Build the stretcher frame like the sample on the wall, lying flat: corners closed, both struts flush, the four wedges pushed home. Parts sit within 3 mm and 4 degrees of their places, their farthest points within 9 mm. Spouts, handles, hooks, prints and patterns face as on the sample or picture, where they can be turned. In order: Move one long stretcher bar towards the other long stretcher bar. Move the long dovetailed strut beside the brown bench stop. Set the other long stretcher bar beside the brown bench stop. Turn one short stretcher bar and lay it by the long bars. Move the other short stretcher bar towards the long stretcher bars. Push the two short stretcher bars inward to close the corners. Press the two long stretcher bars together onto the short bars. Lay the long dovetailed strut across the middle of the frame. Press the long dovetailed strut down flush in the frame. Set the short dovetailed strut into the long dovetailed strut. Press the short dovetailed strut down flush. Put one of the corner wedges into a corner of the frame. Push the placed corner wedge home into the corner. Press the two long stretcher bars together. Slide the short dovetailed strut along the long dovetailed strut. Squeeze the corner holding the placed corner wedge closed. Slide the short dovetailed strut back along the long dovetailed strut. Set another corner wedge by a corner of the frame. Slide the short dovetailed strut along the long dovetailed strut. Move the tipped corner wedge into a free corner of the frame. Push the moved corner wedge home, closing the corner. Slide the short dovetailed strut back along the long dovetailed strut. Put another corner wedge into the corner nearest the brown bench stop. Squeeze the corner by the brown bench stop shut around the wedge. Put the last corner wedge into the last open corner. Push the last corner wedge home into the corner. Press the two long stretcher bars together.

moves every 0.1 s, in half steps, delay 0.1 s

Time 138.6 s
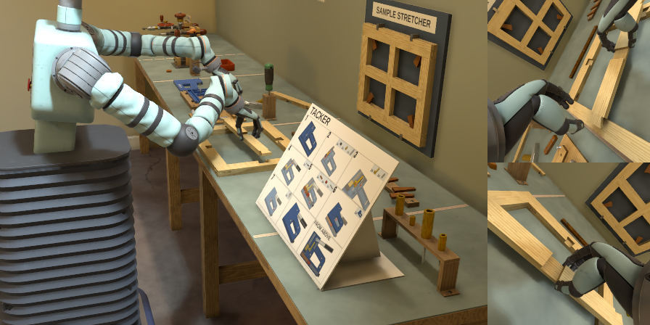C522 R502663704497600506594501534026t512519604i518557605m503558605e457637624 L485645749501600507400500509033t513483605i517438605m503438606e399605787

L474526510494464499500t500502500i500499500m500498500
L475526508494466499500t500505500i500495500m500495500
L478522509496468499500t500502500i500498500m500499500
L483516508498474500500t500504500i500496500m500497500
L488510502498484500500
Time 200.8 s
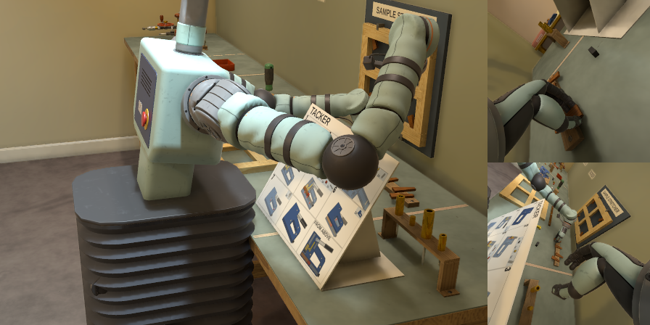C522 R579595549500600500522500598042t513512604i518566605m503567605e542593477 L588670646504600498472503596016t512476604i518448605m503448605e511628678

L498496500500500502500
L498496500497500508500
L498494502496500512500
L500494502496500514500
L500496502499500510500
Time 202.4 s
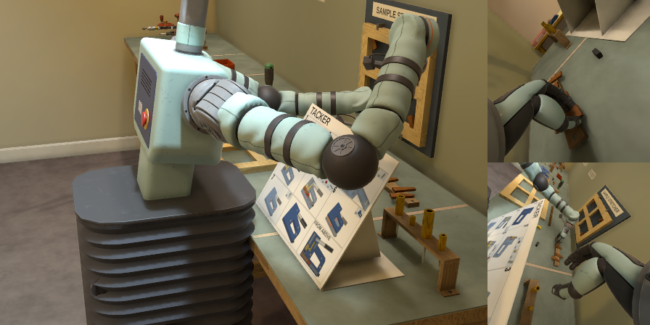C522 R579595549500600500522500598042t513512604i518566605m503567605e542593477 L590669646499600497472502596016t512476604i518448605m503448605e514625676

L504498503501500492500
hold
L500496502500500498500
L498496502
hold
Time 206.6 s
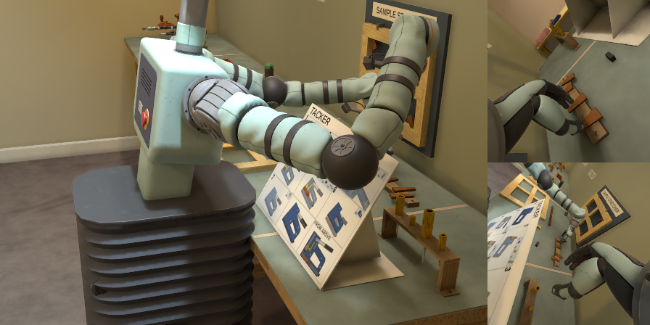C522 R579595549500600500522500598042t513512604i518566605m503567605e542593477 L595658647501600498471502596036t512485605i518436605m503436605e518618675

L491536505500502500500i500501500m500501500
L493532505500502500500t500499500i500501500
L495528503
L496522501
L496510501
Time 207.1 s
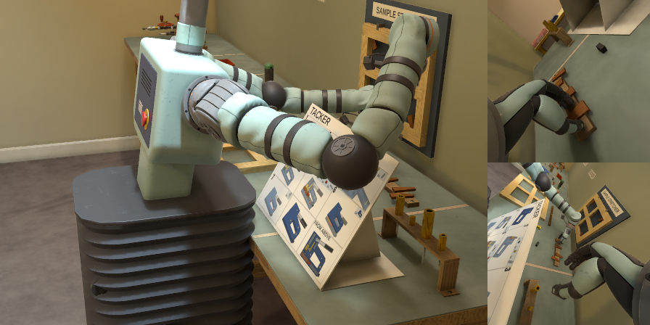C522 R579595549500600500522500598042t513512604i518566605m503567605e542593477 L594669648501600497473503596033t513483605i518438605m503437605e518621673

hold
L496500501t500497500i500502500m500503500
Lt500495500i500505500m500505500
Lm500505500
L496500499t500494500i500505500m500505500
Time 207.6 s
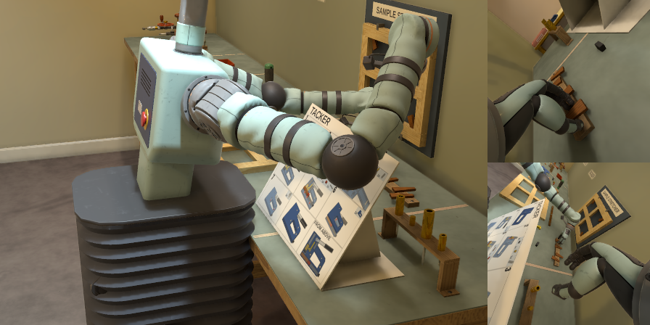C522 R579595549500600500522500598042t513512604i518566605m503567605e542593477 L594669648501600498473503596029t512482605i518441605m503441605e518621673

Lt500494500i500505500m500505500
Lt500494500
Lt501494499m500501500
Lt501489497i500505499m500503499
Lt500496499i500501500m500501500
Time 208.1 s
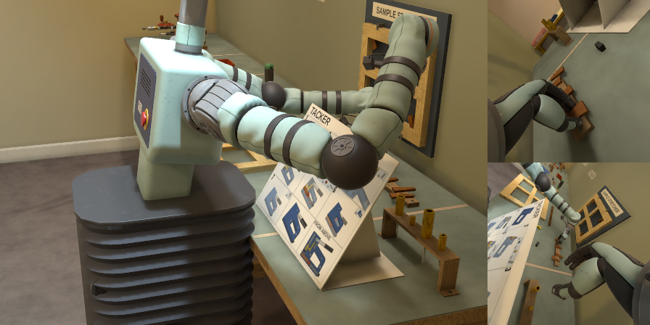C522 R579595549500600500522500598042t513512604i518566605m503567605e542593477 L594669648501600498473502596019t512478605i518446605m503446605e518621673

hold
Lt500495499i500503499m500501500
Lt501492498i500506498m500502499
hold
Lm500502499
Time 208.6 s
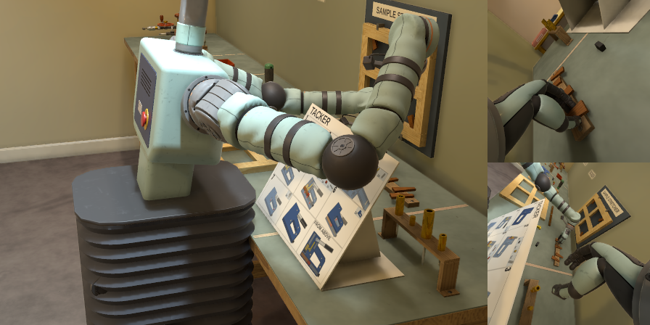C522 R579595549500600500522500598042t513512604i518566605m503567605e542593477 L594670648501600497473503596016t513476604i518448605m503447605e518622673

hold
L492498499
L486498496
L482498495
L482498497t501494499i500503499
Lt500498500i500501500m500501500
Lt500501500i500499500m500499500
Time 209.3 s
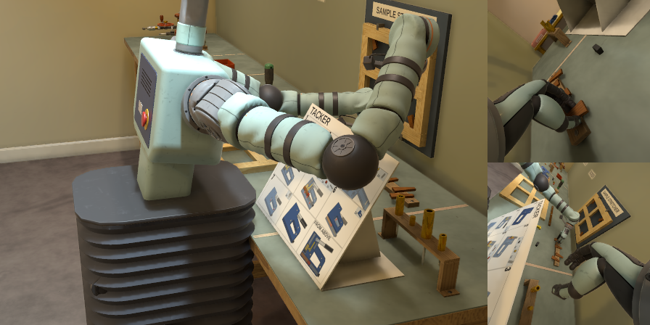C522 R579595549500600500522500598042t513512604i518566605m503567605e542593477 L592670647501600497473503596016t512475604i518447605m503447605e515624675

Lt500502500i500499500
Lt500502500i500498500m500498500
Lt500503500i500498500m500497500
L496498501t500507500i500494500m500493500
Lt500510500i500493500m500492500
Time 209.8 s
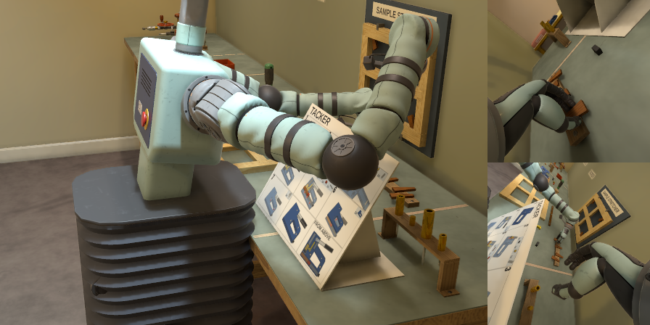C522 R579595549500600500522500598042t513512604i518566605m503567605e542593477 L591670647501600497473503596019t512477604i518445605m503445605e515625675

Lt501511500i500494500
Lt501509500
Lt501507500
hold
hold
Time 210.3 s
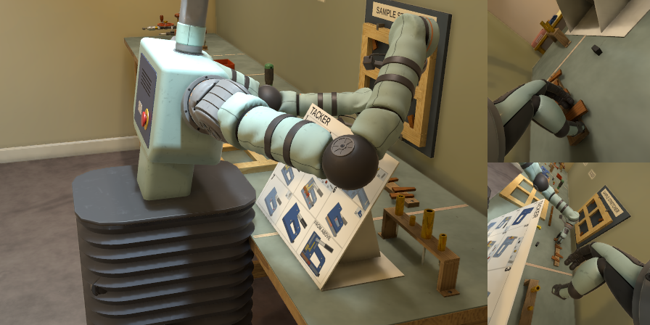C522 R579595549500600500522500598042t513512604i518566605m503567605e542593477 L591670647501600497473503596038t513488604i518438605m503437605e515625675

Lt500501501
Lt500500501
Lt500499501
Lt500498500
L486500498501498496500t500498500
L477500495501498494500t500497500
L480500497501500496500
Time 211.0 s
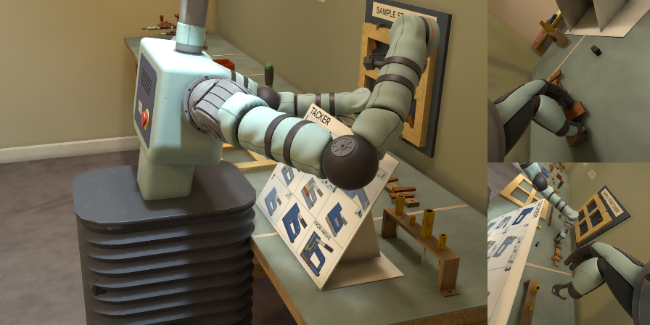C522 R579595549500600500522500598042t513512604i518566605m503567605e542593477 L590670646502600498472502596038t512488605i518438605m503437605e513626676

Lt500497500
L496496499t500498500
hold
Lt500497500i500502500m500502500
L498498500t500496499m500501500
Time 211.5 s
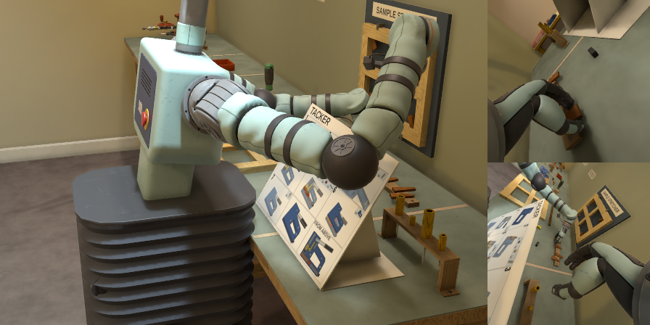C522 R579595549500600500522500598042t513512604i518566605m503567605e542593477 L588670646503600498472503596035t513485605i518438605m503437605e511628678

Lt500498500m500502500
Lt500497500i499501500
L496498501t500493499i499504500m500502500
Lt500501500i499500500m500501500
Lt500502500i500499500
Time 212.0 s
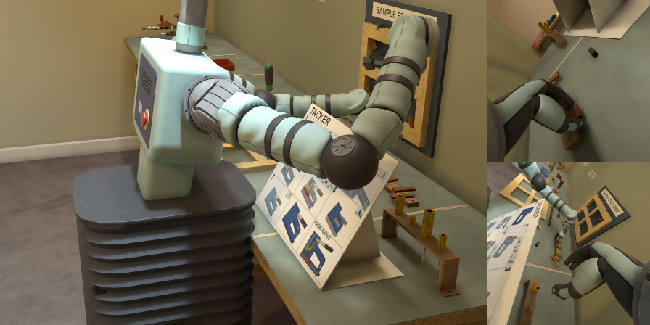C522 R579595549500600500522500598042t513512604i518566605m503567605e542593477 L588670646503600498472503596028t513480604i517440605m503439605e511628678

hold
Lt500498500i501503500m500502500
Lt500496500i500504500m500504500
Lt500496500i500505500m500504500
Lt500496500i500505500m500505500
Lt500496500i500505500m500505500
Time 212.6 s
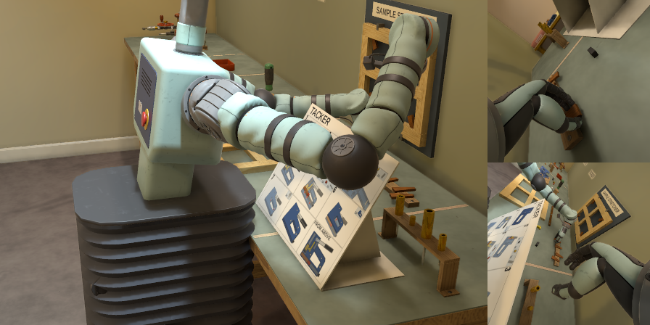C522 R579595549500600500522500598042t513512604i518566605m503567605e542593477 L588670646503600498472503596022t513478604i518443605m503443605e511628678

Lt500501500i500499500m500505500
Lt500497499i500502499m500501500
Lt501488497i500508498m500502499
Lt502479494i499513496m501504498
Lt502478492i499514495m501506497
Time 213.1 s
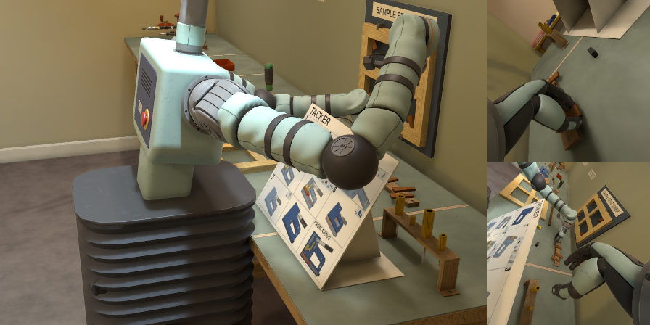C522 R579595549500600500522500598042t513512604i518566605m503567605e542593477 L588670646503600498472503596019t513477604i518446605m503446605e511628678

Li499515495m501507497
Lm500507497
hold
hold
hold
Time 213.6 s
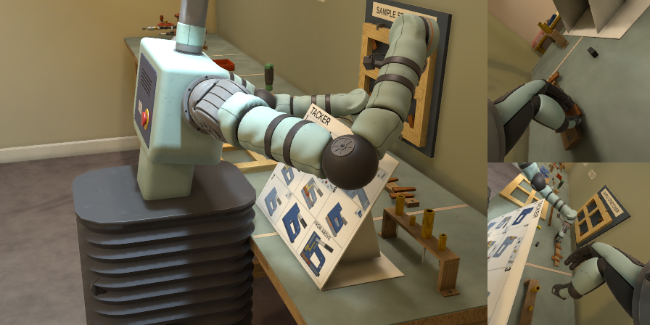C522 R579595549500600500522500598042t513512604i518566605m503567605e542593477 L588670646503600498472503596016t513475604i517446605m503447605e511628678

hold
hold
L500496500499500504500
L500494500497500510500
L500494502496500514500
L498494502496500512500
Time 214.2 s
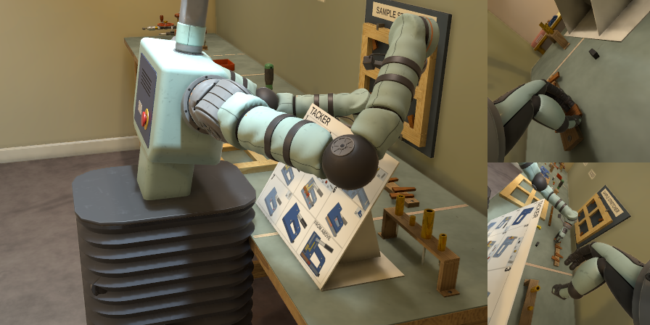C522 R579595549500600500522500598042t513512604i518566605m503567605e542593477 L588670646500600497472503596016t513475604i517446605m503447605e513627677

L498494502499500506500
L496496501500500502500
hold
hold
L498486500
